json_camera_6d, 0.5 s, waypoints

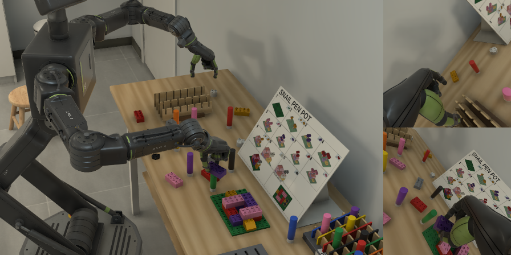R 66 118 1663, 4 81 59, 67 -46 58, 15, tips 15 26 125, 15 68 126, 7 45 63, -10 42 56, -22 41 51. L 49 -211 2103, -2 84 54, -100 -5 3, 50, tips 15 -3 125, 15 -92 125, 7 -44 74, -10 -41 66, -21 -39 60. Base. Camera 1143, 2 -84 -54
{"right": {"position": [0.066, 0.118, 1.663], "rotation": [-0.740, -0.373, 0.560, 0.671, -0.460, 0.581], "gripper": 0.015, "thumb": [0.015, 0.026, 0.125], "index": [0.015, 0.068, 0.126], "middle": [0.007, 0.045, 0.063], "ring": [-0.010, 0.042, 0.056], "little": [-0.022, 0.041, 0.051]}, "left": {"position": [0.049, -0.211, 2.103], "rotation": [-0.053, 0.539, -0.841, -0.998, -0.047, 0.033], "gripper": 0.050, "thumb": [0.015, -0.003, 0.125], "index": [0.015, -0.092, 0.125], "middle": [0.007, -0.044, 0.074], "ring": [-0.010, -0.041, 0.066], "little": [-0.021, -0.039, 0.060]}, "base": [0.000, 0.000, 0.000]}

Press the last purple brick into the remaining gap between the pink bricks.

{"right": {"position": [0.120, 0.210, 1.619], "rotation": [-0.351, -0.502, 0.791, 0.930, -0.282, 0.234], "gripper": 0.000, "thumb": [0.016, 0.039, 0.122], "index": [0.017, 0.055, 0.123], "middle": [0.007, 0.045, 0.063], "ring": [-0.010, 0.042, 0.056], "little": [-0.021, 0.041, 0.052]}, "left": {"position": [0.050, -0.211, 2.102], "rotation": [-0.053, 0.539, -0.841, -0.998, -0.048, 0.032], "gripper": 0.050, "thumb": [0.015, -0.003, 0.125], "index": [0.015, -0.093, 0.125], "middle": [0.007, -0.044, 0.075], "ring": [-0.010, -0.041, 0.066], "little": [-0.022, -0.039, 0.059]}, "base": [0.000, 0.000, 0.000]}
